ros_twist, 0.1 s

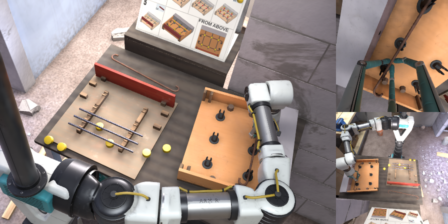R 604 -507 70, 12 1 -99, -8 100 0, 10, tips 0 -12 199, 10 5 200, -10 6 200. Base. Camera -236 -400 1243, 55 16 -82, 37 -93 6

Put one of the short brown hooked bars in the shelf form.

twist: {linear: {x: 0.000, y: 0.000, z: 0.000}, angular: {x: 0.00, y: 0.00, z: 0.00}}
gripper: {position: 0.001}
thumb: {thumb_x: 0.000, thumb_y: 0.000, thumb_z: 0.000}
index: {index_x: -0.015, index_y: -0.009, index_z: 0.000}
middle: {middle_x: 0.015, middle_y: -0.009, middle_z: 0.000}
cmd_vel: {linear: {x: 0.000, y: 0.000}, angular: {z: 0.00}}
